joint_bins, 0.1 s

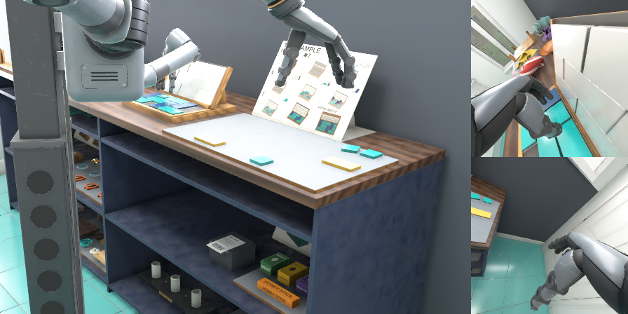R joints 83 133 -79 121 -73 54 -172, 431 -387 333, 0 -1 -100, 100 0 0, 96, tips 17 -13 122, 29 106 123, 6 107 125, -18 107 121. L joints -2 36 47 78 -10 -92 69, 223 790 70, -2 0 -100, 51 -86 -1, 53, tips 17 -12 124, 27 -81 125, 6 -81 125, -13 -41 66. Torso joints 677. Base. Camera 113 -1360 528, 17 93 -33, 98 -17 3

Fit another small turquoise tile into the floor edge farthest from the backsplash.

128 128 128 128 128 128 128 255 128 128 128 128 128 128 128 128 128 128 128 128 124 121 124 147 129 118 128 144 128 128 128 128 128 128 128 128 128 128 128 128 128 128 128 128
